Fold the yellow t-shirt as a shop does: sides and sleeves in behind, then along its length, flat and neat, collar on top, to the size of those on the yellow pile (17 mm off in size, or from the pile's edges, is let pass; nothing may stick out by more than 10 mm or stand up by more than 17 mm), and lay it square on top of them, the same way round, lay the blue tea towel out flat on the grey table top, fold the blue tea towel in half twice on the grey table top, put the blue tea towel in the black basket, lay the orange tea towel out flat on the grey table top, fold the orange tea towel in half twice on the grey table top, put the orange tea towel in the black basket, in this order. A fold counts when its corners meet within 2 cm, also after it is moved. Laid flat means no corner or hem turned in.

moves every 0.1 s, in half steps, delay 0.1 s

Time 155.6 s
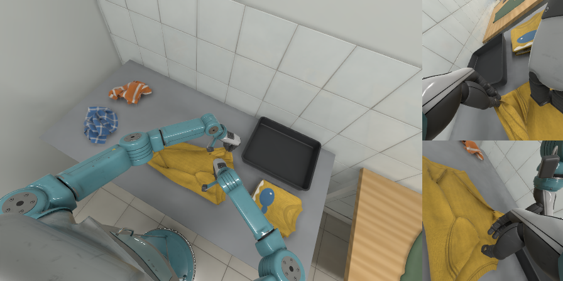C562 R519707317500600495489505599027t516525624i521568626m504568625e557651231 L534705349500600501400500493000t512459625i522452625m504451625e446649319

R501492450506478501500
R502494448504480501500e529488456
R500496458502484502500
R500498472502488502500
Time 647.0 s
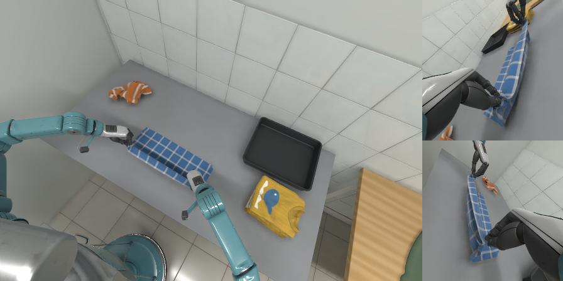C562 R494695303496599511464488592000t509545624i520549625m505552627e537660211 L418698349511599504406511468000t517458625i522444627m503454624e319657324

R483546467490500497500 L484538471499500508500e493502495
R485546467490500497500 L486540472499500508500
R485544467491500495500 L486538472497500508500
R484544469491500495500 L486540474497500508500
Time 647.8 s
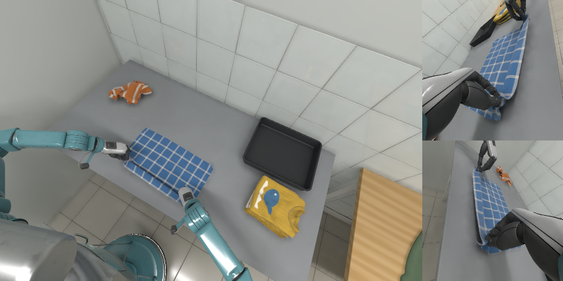C562 R486714289500600499463501593000t509545624i520549625m505552627e537665207 L411714336500600500405501468000t517458625i522444627m503454624e316661322

R497514492 L495510495500500502500
R499508496498500500500 L496506497
R502504498 L498504500500500502500
L500502502
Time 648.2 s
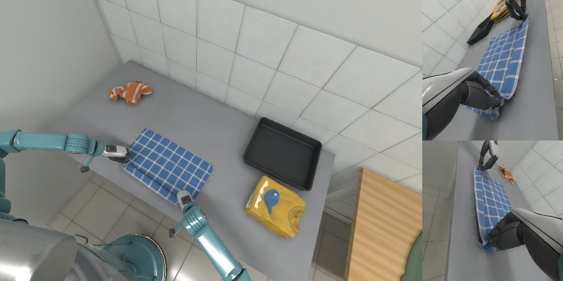C562 R485717286501600498463503593000t509545624i520549625m505552627e537666207 L410717334499600500405499468000t517458625i522444627m503454624e316661322

hold
hold
R502502498 L496500497
R501502496498500498500 L493500491
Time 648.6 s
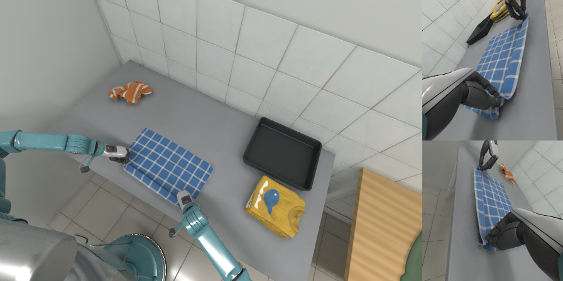C562 R485717286501600497463503593000t509545624i520549625m505552627e537666207 L410717334499600500405498468000t517458625i522444627m503454624e316662322

R499504494 L490504484
R499508494e500494498 L490508484
R501514494 L492512489
R501516496 L493514493
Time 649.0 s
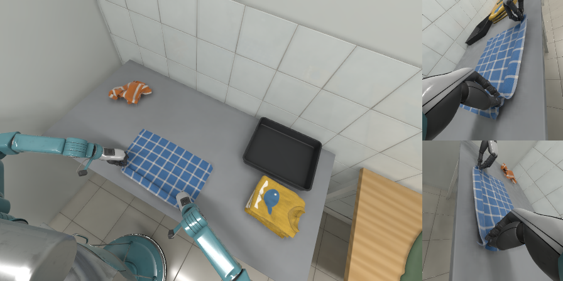C562 R484718285501600497463504593000t509545624i520549625m505552627e537666206 L409718331499600500405499468000t517458625i522444627m503454624e314662321

R501518496 L495518495
R502516498 L496516499
L498510502
hold
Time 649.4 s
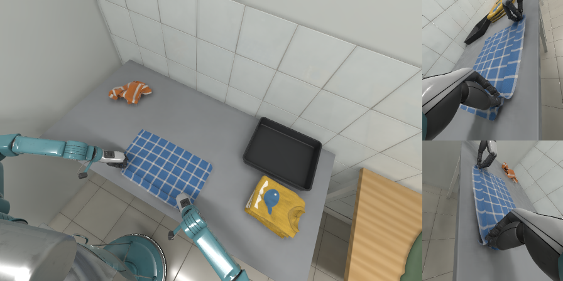C562 R484721284501600497463504593000t509545624i520549625m505553627e537667206 L408721329499600500405499468000t517458625i522444627m503454624e314663320

R502502500
hold
R500500500 L500500500
hold
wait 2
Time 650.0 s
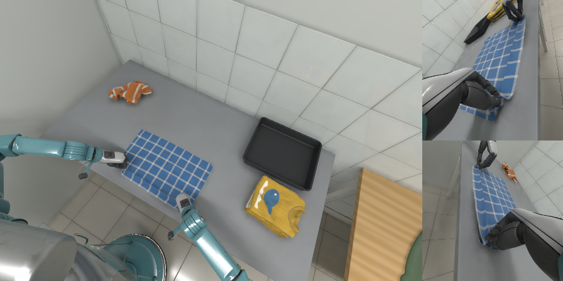C562 R484722284501600497463504593000t509545624i520549625m505552627e537667206 L408722329499600499405498468000t517458625i522444627m503454624e314663320

R502500500500500500500 L500500502500500500500
Rt507513495i500491496m499494495 Lt501479490i498516493m502502498
Rt506495499i501509501m499509500 Lt499501498i499498498m501486501
Rt506481501i501520501m499517498 Lt498520500i500484499m500474502
Rt507478501i500523500m500515499 Lt499525500i500481499m501478501
Rt505477501i500520499m500514499 Lt500525500i500480499m501480500
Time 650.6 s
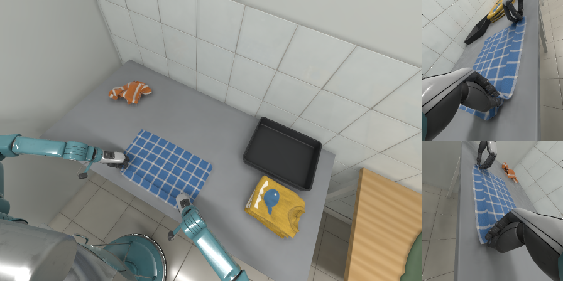C562 R484722284501600497463504593003t512540623i521556626m504560626e537667205 L408722329499600499405499468004t516461624i521440626m503442625e314663320

Rt501489500i500509499m500506499 Lt500512500i500491500m501491500
R500500502t500497500i500502500m500503500 Lt500503500i500498500
Rt499501500
hold
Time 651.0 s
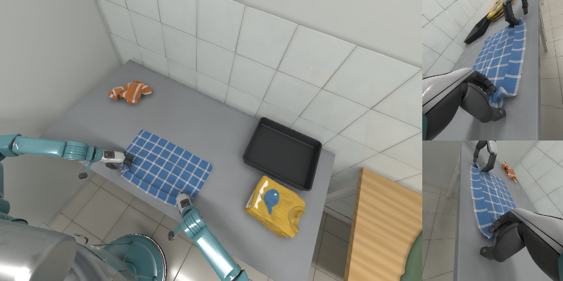C562 R484722284501600497463504593037t516520624i521574625m504572625e537667206 L408722329499600499405498468045t515483624i521423625m504424626e314663320

Ri500499500
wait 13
R500500502 L500500502
R501500504 L503500507 B498500500
R505500509 L504500511 B495500500
R508498513 L506500513 B492500500
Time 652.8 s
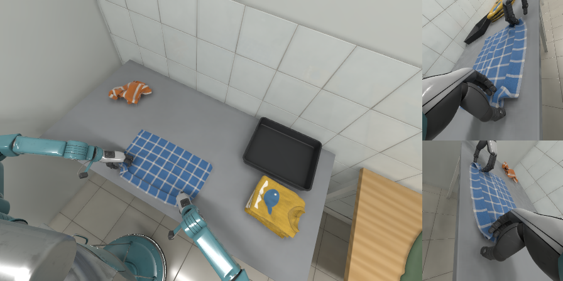C562 R484722284501600496463504593036t515521624i521572625m504572625e537667206 L408722330498600499405498468044t515482624i521424625m504424626e314663320

R509498520 L508500517 B490500500
R511500524 L511500522500500502500 B488500500
R511500524 L512500526 B487499500
R513500524 L512500526500500500500 B486499500
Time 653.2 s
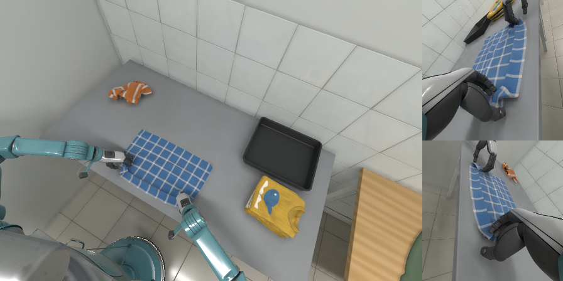C562 R484722284501600497463504593036t515521624i521572625m504572625e535667205 L408722330498600499405498468044t515482624i521424625m504424626e314663317

R514500526 L512500526 B486500500
R512500528 L510500526 B486500500
R510500526 L511500524 B487500500
R511502522 L511498522 B488500500
